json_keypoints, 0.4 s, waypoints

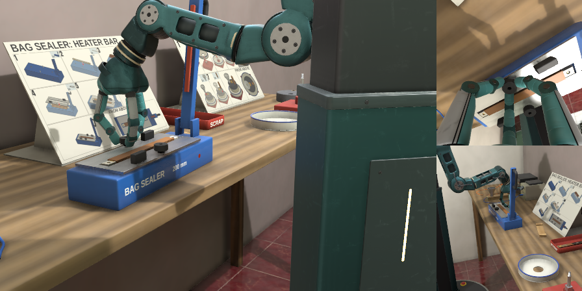R 278 347 85, 0 0 -100, -21 -98 0, 22, tips 0 -19 152, 17 10 151, -16 10 152. Base. Camera -702 353 326, 95 -19 -26, -20 -98 0
{"arm": {"points": [278.2, 347.7, 205.2, 282.2, 367.7, 85.1, 273.3, 326.9, 85.3], "thumb": [0.0, -18.9, 152.1], "index": [17.0, 9.8, 151.4], "middle": [-16.5, 9.5, 152.1]}, "base": [0.0, 0.0, 0.000]}

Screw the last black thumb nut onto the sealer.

{"arm": {"points": [278.2, 347.6, 204.5, 280.1, 370.0, 84.5, 277.0, 324.8, 84.6], "thumb": [0.0, -20.5, 152.2], "index": [18.1, 9.9, 151.5], "middle": [-17.6, 10.1, 152.2]}}
